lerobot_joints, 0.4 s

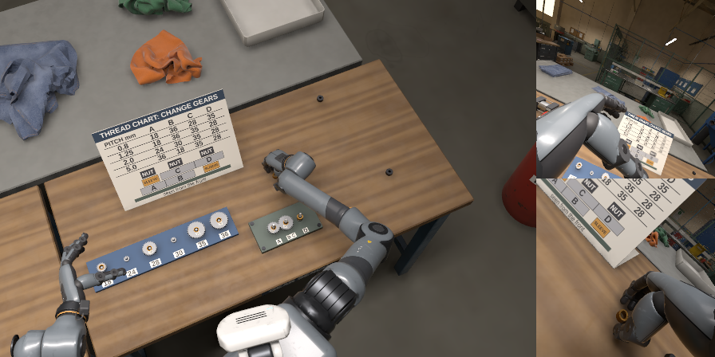R joints 3 57 -18 81 48 -37 15, 542 -524 876, 0 0 -100, 99 -11 0, 34, tips 16 21 123, 26 72 124, 6 71 124, -13 40 67. L joints 23 61 5 127 -102 58 -103, 485 85 1364, 15 -88 -45, -99 -15 -5, 96, tips 17 13 122, 29 -106 124, 6 -107 125, -18 -107 121. Torso joints 798. Base. Camera -73 108 2581, 32 -32 -89, -69 -72 0
{"right_j1.pos": 2.6, "right_j2.pos": 56.6, "right_j3.pos": -17.6, "right_j4.pos": 81.0, "right_j5.pos": 48.4, "right_j6.pos": -36.8, "right_j7.pos": 14.7, "right_grip.pos": 35, "right_thumb_x.pos": 16.3, "right_thumb_y.pos": 20.7, "right_thumb_z.pos": 123.3, "right_index_x.pos": 25.8, "right_index_y.pos": 71.8, "right_index_z.pos": 124.3, "right_middle_x.pos": 5.6, "right_middle_y.pos": 70.6, "right_middle_z.pos": 124.4, "right_ring_x.pos": -13.1, "right_ring_y.pos": 40.4, "right_ring_z.pos": 66.7, "left_j1.pos": 23.3, "left_j2.pos": 60.9, "left_j3.pos": 4.7, "left_j4.pos": 127.1, "left_j5.pos": -102.5, "left_j6.pos": 57.8, "left_j7.pos": -103.3, "left_grip.pos": 100, "left_thumb_x.pos": 16.8, "left_thumb_y.pos": 12.6, "left_thumb_z.pos": 122.0, "left_index_x.pos": 29.1, "left_index_y.pos": -105.9, "left_index_z.pos": 123.5, "left_middle_x.pos": 5.6, "left_middle_y.pos": -106.9, "left_middle_z.pos": 124.6, "left_ring_x.pos": -18.0, "left_ring_y.pos": -107.0, "left_ring_z.pos": 121.0, "t1.pos": 798.0, "forward.pos": 0.0, "left.pos": 0.0, "turn_left.pos": 0.0}

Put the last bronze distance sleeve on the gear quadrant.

{"right_j1.pos": 2.6, "right_j2.pos": 56.5, "right_j3.pos": -17.7, "right_j4.pos": 80.7, "right_j5.pos": 48.4, "right_j6.pos": -36.6, "right_j7.pos": 14.6, "right_grip.pos": 22, "right_thumb_x.pos": 16.3, "right_thumb_y.pos": 26.7, "right_thumb_z.pos": 123.4, "right_index_x.pos": 25.5, "right_index_y.pos": 64.7, "right_index_z.pos": 124.3, "right_middle_x.pos": 5.6, "right_middle_y.pos": 62.8, "right_middle_z.pos": 124.4, "right_ring_x.pos": -13.2, "right_ring_y.pos": 40.3, "right_ring_z.pos": 66.2, "left_j1.pos": 23.7, "left_j2.pos": 60.9, "left_j3.pos": 4.3, "left_j4.pos": 126.9, "left_j5.pos": -102.6, "left_j6.pos": 57.8, "left_j7.pos": -103.2, "left_grip.pos": 100, "left_thumb_x.pos": 16.8, "left_thumb_y.pos": 12.6, "left_thumb_z.pos": 122.0, "left_index_x.pos": 29.1, "left_index_y.pos": -105.9, "left_index_z.pos": 123.5, "left_middle_x.pos": 5.6, "left_middle_y.pos": -106.9, "left_middle_z.pos": 124.6, "left_ring_x.pos": -18.0, "left_ring_y.pos": -107.0, "left_ring_z.pos": 121.0, "t1.pos": 797.8, "forward.pos": 0.0, "left.pos": 0.0, "turn_left.pos": 0.0}
